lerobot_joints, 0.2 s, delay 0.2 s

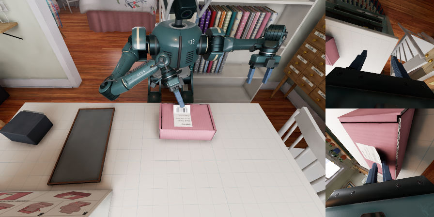R joints 66 27 -55 131 47 -95 -13, 431 -20 102, 60 38 -70, -77 5 -64, 14. L joints 118 88 -84 127 102 -104 41, 336 360 155, 27 0 -96, 1 100 0, 70. Torso joints 267. Base. Camera 892 -151 584, -67 7 -74, 7 100 3
{"right_j1.pos": 65.6, "right_j2.pos": 27.4, "right_j3.pos": -55.4, "right_j4.pos": 130.8, "right_j5.pos": 47.2, "right_j6.pos": -95.1, "right_j7.pos": -12.6, "right_grip.pos": 13, "left_j1.pos": 118.3, "left_j2.pos": 87.5, "left_j3.pos": -84.5, "left_j4.pos": 127.4, "left_j5.pos": 101.9, "left_j6.pos": -103.9, "left_j7.pos": 41.1, "left_grip.pos": 64, "t1.pos": 266.8, "forward.pos": 0.0, "left.pos": 0.0, "turn_left.pos": 0.0}

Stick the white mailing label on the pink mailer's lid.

{"right_j1.pos": 69.9, "right_j2.pos": 25.0, "right_j3.pos": -52.5, "right_j4.pos": 132.4, "right_j5.pos": 52.0, "right_j6.pos": -100.6, "right_j7.pos": -9.8, "right_grip.pos": 13, "left_j1.pos": 118.3, "left_j2.pos": 87.5, "left_j3.pos": -84.5, "left_j4.pos": 127.4, "left_j5.pos": 101.9, "left_j6.pos": -103.9, "left_j7.pos": 41.1, "left_grip.pos": 64, "t1.pos": 266.8, "forward.pos": 0.0, "left.pos": 0.0, "turn_left.pos": 0.0}
